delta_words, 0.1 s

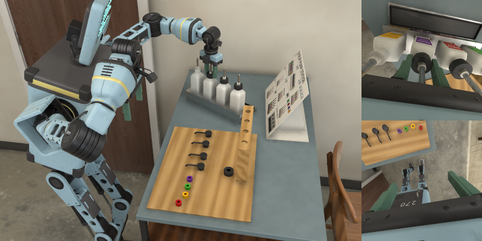R -186 739 1072, 0 100 0, -23 0 -97, 110. L 115 984 1693, 0 100 0, 70 0 -71, 40. Base. Camera 1172, -2 60 80, 100 4 0

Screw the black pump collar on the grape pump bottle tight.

R right 0 L near 1 ccw 3 open 10 B500500500
